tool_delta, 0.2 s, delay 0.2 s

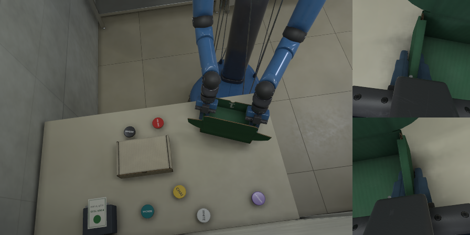R 53 1136 463, -15 86 -49, -97 -3 26, 14. L 277 1135 404, -12 85 -51, -96 2 26, 14. Base. Camera 1159, -6 92 39, 100 7 0

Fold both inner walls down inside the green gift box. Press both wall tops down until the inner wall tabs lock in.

R494501517498502499498 L494499517502501500497
